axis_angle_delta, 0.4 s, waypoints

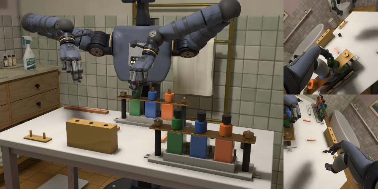R 471 -211 1043, 1 0 -100, 86 51 0, 39, tips 15 20 124, 24 73 125, 6 74 126, -10 41 66, -22 39 60. L 408 27 997, 2 0 -100, -89 46 -2, 27, tips 15 -26 124, 24 -68 126, 6 -67 125, -10 -43 56, -22 -42 51. Base. Camera 1655 211 1277, -96 -13 -24, -13 99 0

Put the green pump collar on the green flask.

right position: 0.0 0.0 -0.1; gripper: 3.9; thumb: -0.1 -0.1 0.0; index: 0.0 0.0 0.0; middle: 0.0 0.0 0.0; ring: 0.0 0.0 0.0; little: 0.0 0.0 -0.1
left position: 0.0 0.0 -0.7; rotation: 0.01 0.01 -1.00 29.4; gripper: 1.2; thumb: 0.2 -2.2 -0.6; index: -0.2 1.4 -0.4; middle: 0.0 1.0 -0.3; ring: 0.0 0.0 0.0; little: 0.0 0.0 0.0
base: 0.0 0.0 0.0
